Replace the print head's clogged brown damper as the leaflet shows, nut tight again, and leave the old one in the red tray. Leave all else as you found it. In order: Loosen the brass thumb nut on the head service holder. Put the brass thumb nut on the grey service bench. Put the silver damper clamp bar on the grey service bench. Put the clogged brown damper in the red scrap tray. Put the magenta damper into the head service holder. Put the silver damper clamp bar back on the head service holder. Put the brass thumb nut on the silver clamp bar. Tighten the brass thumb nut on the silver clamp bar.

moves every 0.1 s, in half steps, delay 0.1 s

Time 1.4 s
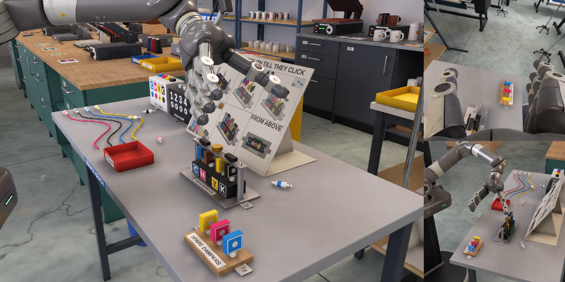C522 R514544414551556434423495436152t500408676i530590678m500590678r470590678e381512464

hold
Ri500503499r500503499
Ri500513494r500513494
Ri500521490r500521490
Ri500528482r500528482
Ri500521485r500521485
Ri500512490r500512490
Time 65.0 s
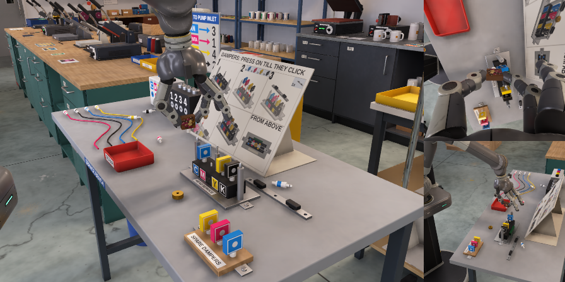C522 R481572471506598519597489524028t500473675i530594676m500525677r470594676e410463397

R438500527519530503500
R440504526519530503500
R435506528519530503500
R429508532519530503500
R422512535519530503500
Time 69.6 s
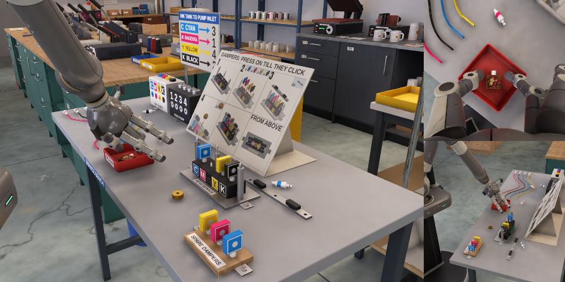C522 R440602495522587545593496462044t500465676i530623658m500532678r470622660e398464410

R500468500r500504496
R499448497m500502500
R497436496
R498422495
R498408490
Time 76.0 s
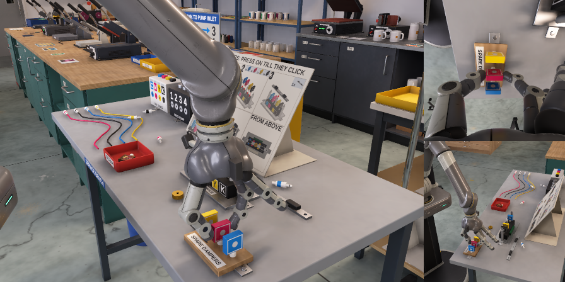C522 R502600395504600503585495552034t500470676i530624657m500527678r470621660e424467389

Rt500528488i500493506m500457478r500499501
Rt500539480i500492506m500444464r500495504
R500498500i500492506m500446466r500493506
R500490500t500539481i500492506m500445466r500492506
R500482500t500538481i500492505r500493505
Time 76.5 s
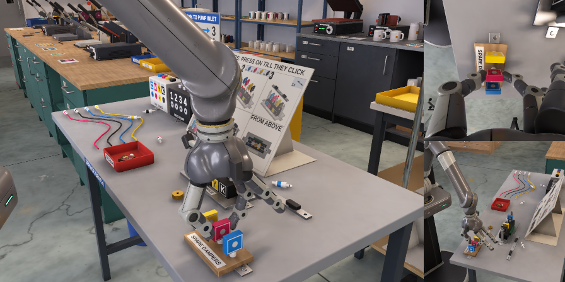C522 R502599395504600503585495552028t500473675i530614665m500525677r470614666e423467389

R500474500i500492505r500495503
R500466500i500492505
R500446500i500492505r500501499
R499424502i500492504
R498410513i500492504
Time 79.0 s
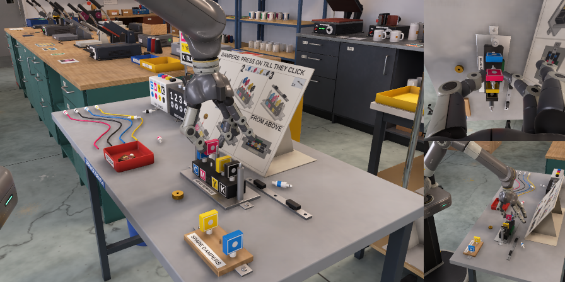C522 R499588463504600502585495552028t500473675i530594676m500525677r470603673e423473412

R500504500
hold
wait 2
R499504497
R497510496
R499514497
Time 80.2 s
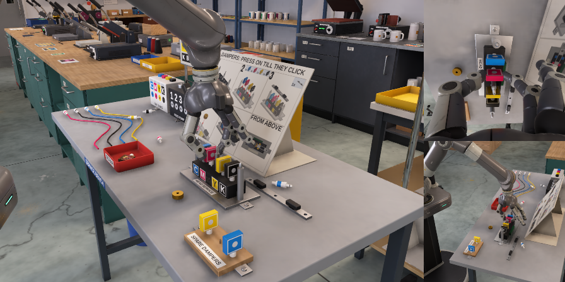C522 R498591462505600503585495552028t500473675i530594676m500525677r470603673e424474412

R500510500
R498512499
R498512499
R500516500
R500518500
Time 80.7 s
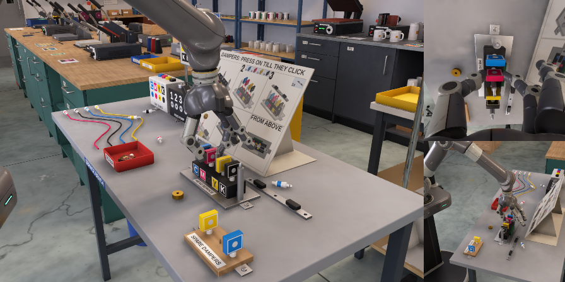C522 R498593462505600503585494552028t500474674i530594676m500525677r470603673e424474412

R500518500
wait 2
R500510500
R501504498
R500498500
R500494500
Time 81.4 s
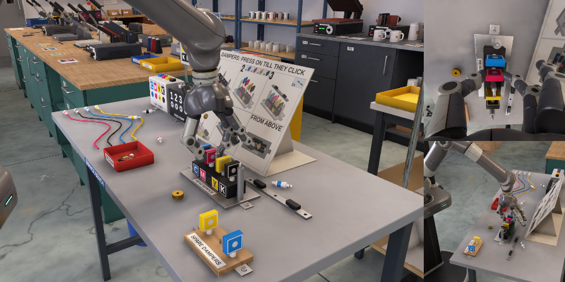C522 R498593462505600503585494552028t500473674i530594676m500525677r470603673e424474412

hold
R498494499
hold
hold
R501496498
R501500498
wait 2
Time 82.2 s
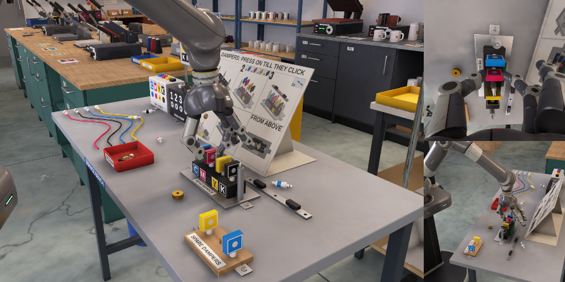C522 R498593462505600503585494552028t500473674i530594676m500525677r470603673e424474412

Rt500520493m500469487r500503499
Rt500499500m500499500r500501500
Rt500499500m500501500
R498502499t500498500m500502500
Rt500497500m500503500
Rt500495500i500509496m500505500r500507496
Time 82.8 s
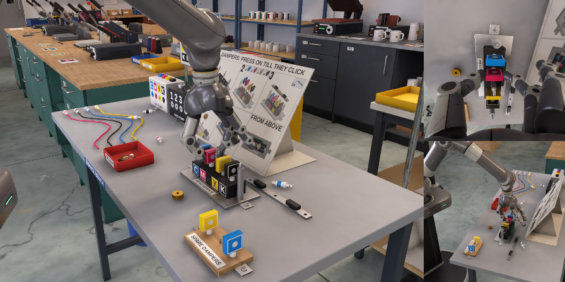C522 R498593462505600503585494552034t500471675i530594676m500528677r470602674e424474412

R500500500t500494500i500517491m500505500r500508495
Rt500497500i500517491r500513491
Rt500498501i500516489r500516488
Ri500514489r500512490
Ri500512491r500509492
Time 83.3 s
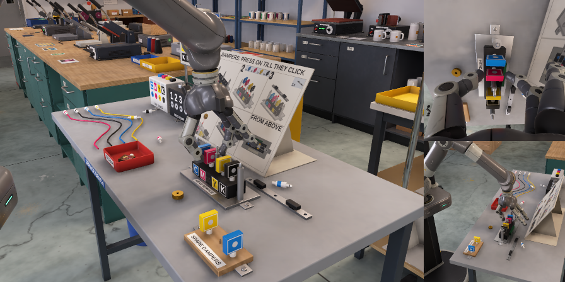C522 R498593462505600503585495552044t500465675i530614666m500533678r470617664e424474412

Rr500505496
Ri500504497r500508493
Ri500501499r500505496
Rr500504496
R500490500m500499501
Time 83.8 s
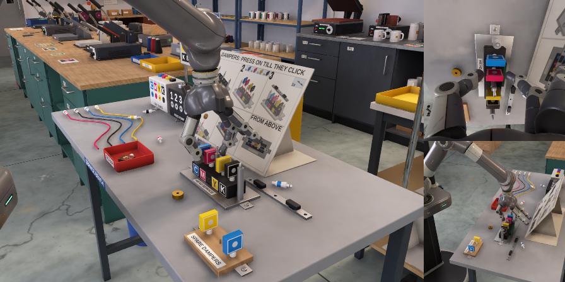C522 R498593462505600503585495552045t500465676i530624658m500533678r470624658e424474412

R500472500
R501450498
R502434496
R519436485
R549454464
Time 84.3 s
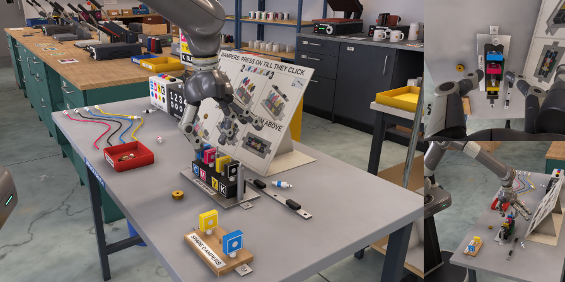C522 R499581462505600503585494552044t500465676i530624657m500532679r470624657e421471409

R572474448
R582492442
R583498440
R584500439
R582502438
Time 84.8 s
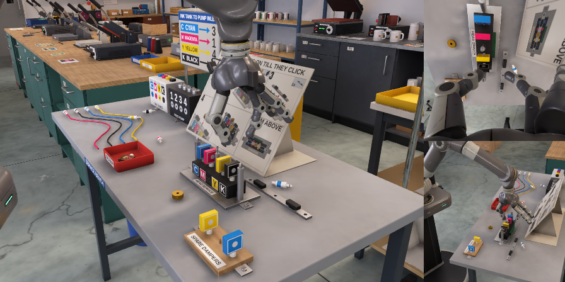C522 R519576447504600503585495552044t500465676i530624657m500532679r470625657e432476406

R582504438
R577516442
R569540449
R548562466
R524576483
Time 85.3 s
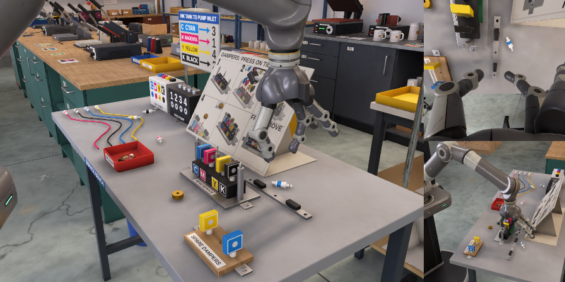C522 R540582432504600503585495552044t500465676i530624657m500532679r470625657e447487403

R506570496
R500552500
R497528501
R498512499
hold
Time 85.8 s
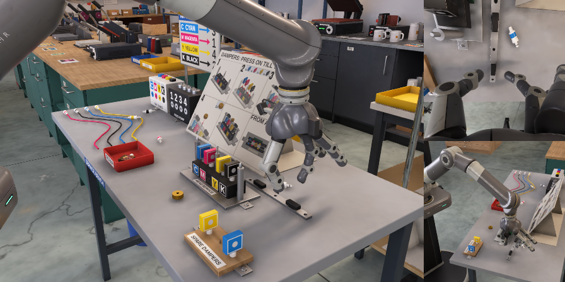C522 R541596430504600503585495552044t500465676i530624657m500532679r470625657e450491403

hold
hold
hold
R500518500500498500500t500505500m500494500
R502536501
R502542501t500505500m500494500e510516512
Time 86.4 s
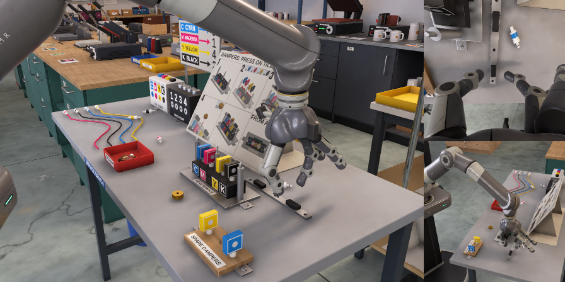C522 R542600430504600503585495553038t500468676i530624657m500529679r470625657e451492404

R502536501t500501500m500498499
R498528499t500509498i500497502m500487496r500497503
R499520497t500503500i500501500m500499500r500501500
R500510500t500507498i500498502m500490497r500497502
R500504500t500499501i500502498m500506502r500501499
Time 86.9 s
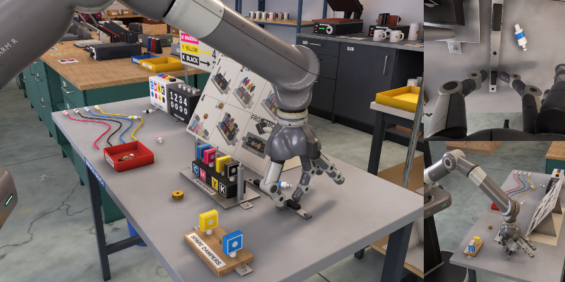C522 R542607430504600503585495553024t500474675i530624658m500521677r470624657e453495405

R500500500r500501499
Rr500503497
Rr500505496
Rt500499500m500501500
hold
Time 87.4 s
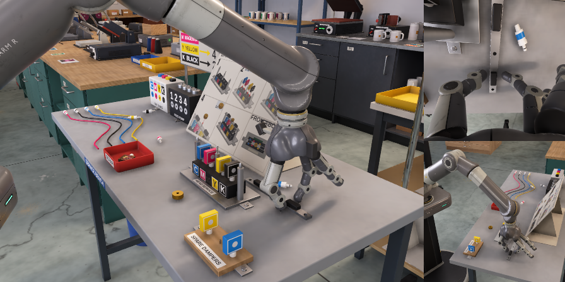C522 R542607430504600503585495553030t500473676i530624657m500526678r470624658e453495405

Rr500501499
Rt500505500m500495500
hold
Rt500505500m500495500
Rt500505500m500495500
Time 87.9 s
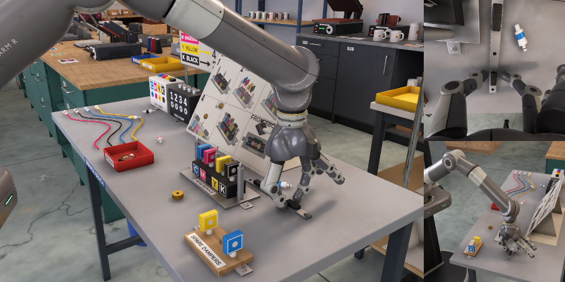C522 R542607430505600503585495553022t500476676i530624657m500521678r470625657e453495405

Rt500505500m500495500
Rt500505500m500495500
Rt500505500m500495500
Rt500505500m500495500
Rt500506498i500499501m500490496r500499501
Rt500521490i500497503m500468483r500495504
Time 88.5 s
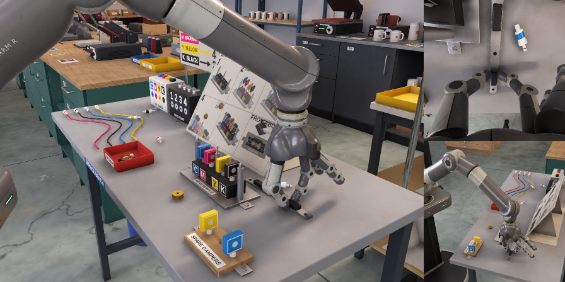C522 R542607430505600503585495553010t500482676i530624657m500516679r470625657e453495405

Rt500533480i500495505m500451465r500493506
Rt500537477i500492506m500447460r500493506
R500498500t500537478i500492506m500446460r500492506
R500490500i500492506r500492506
R500476500t500535479i500492505r500492506
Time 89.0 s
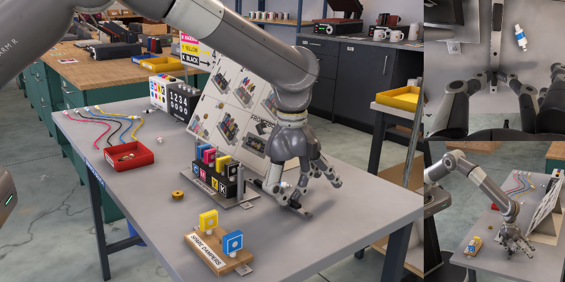C522 R542606430504600503585495553006t500485675i530615664m500514677r470614666e453495405

R500460500i500492505r500492505
R500446500i500492505r500492505
R500430500i500492505
R498416499i500492504r500493504
R497410501i500492504r500494503
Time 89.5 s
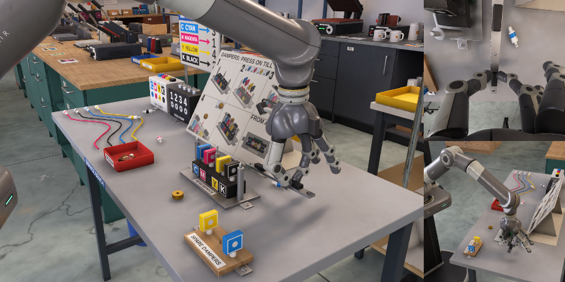C522 R542590430505600503585494553006t500485675i530603672m500514677r470604672e448489403

R491414505i500493504
R471428515r500496502
R447446525501500503500i500496502r500496502
R430470535
R422490537501500503500
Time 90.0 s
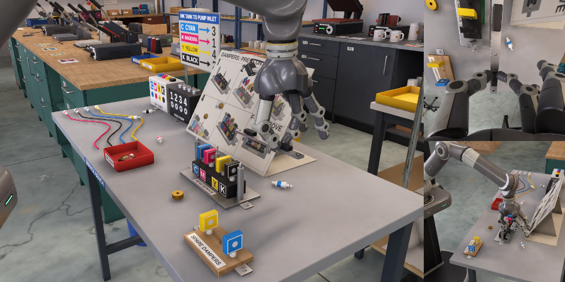C522 R531573435505600503585494553006t500485675i530595676m500514677r470597676e437479403

R419500538503500504500
R421500539
R427500535502500501500
R436504531
R459514520501500503500
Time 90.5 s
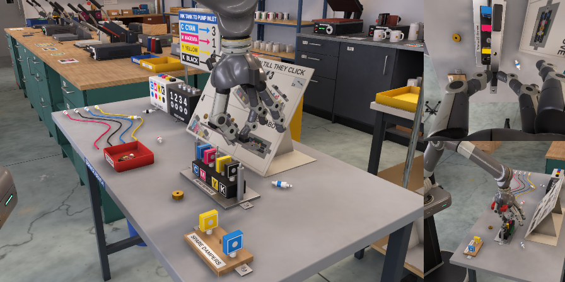C522 R511573446504600505585494553006t500485675i530595676m500514677r470596676e424470402

R482526509
R496528503
R498522499
R498510499502500501500
hold
